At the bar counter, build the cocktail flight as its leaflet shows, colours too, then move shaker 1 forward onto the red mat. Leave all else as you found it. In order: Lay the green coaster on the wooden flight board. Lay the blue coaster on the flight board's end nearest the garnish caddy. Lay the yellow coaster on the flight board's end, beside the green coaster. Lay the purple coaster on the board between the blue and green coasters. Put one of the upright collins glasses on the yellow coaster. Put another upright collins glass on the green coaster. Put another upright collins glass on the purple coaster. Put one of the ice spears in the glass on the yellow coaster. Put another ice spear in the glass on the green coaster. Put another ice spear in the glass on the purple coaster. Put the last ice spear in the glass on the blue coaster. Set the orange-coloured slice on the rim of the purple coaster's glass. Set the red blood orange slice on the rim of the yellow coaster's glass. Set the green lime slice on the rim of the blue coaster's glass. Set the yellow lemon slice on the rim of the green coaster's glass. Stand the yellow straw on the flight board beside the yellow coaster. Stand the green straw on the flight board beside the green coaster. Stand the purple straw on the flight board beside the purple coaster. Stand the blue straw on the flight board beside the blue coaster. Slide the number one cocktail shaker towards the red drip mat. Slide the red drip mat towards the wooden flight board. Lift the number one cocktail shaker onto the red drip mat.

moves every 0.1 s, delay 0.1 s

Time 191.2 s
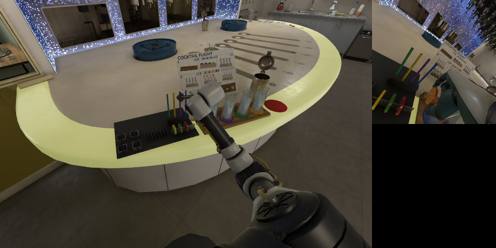C542 R511607402497597526488474596029t515516624i515576625m507545562r490542556l478541551e551614310 E465541

R534460512500521499500
R540467514500521499500
R544474515500520499500
R548483516500520499500
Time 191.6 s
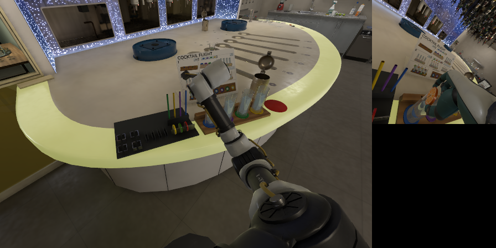C542 R526592407504597525515474595029t515516624i515576625m507545562r490543555l478542550e549606318 E465541

R549490516500520500500
R548497515500520500500
R544500512500520499500
R531503508500517499500
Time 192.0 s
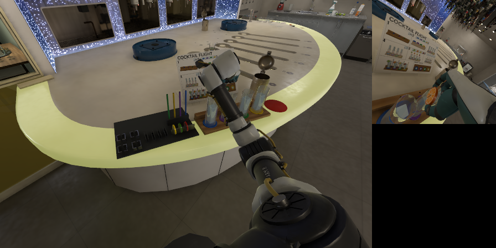C542 R545590414510597523540475588029t515516624i515576625m507545562r490543555l478542550e554599322 E465541

R518505504501513499500
R507509500501507499500
R502511499
R500508498500501500500
